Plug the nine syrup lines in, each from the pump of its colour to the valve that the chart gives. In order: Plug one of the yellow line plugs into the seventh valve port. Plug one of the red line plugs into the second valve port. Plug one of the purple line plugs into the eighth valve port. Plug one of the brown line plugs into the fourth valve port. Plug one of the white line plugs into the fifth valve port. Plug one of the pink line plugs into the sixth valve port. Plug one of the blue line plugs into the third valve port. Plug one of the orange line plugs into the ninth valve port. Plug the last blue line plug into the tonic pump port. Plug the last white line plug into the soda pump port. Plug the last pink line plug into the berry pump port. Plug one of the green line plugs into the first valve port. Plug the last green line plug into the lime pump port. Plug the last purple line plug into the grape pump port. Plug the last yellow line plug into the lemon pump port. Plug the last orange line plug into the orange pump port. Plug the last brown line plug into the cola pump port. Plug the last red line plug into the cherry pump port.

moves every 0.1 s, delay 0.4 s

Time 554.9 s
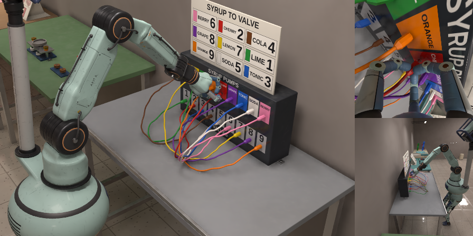C532 R539725661567567533574447459009t500485633i506503627m487508634e450626596

R503500503501500499500
hold
hold
R501500501500500500500t500511493i496498499
R499500499t500507495i500500501m510493492
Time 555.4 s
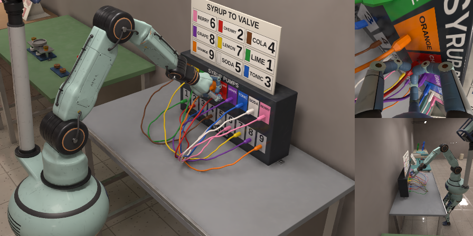C532 R540725661568565535573445459008t500485633i505503626m487508634e450626596

Rt500499498i508505504m501499496
R499501499t500492500i514508506m494502498
R500502497504500497500t500491501i515509506m492502499
R500502496508500494500t500492500i509505503m492503500
R500502498511499493500i505503502m496502501
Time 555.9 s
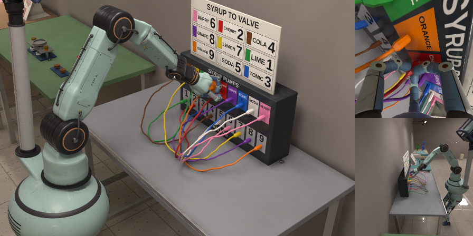C532 R540725661568565535573446459009t500485633i506503627m487509634e450626596

R500502500513498492500
R500503500515498491500t500499499
R500503499516498490500i500500499m500499500
R500504499516498490500i499500500
R500505500516498490500t500501500
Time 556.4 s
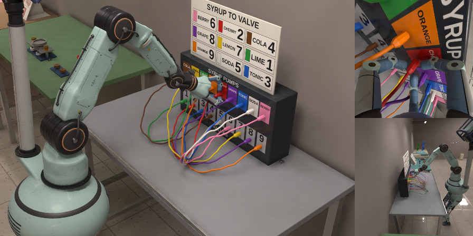C532 R540725660573551545568446451032t500475633i520512633m480512633e451627595

R500504500514498491500
R500503499508499494500
R501502499503500498500t500501501
hold
Rt500501501m499498501
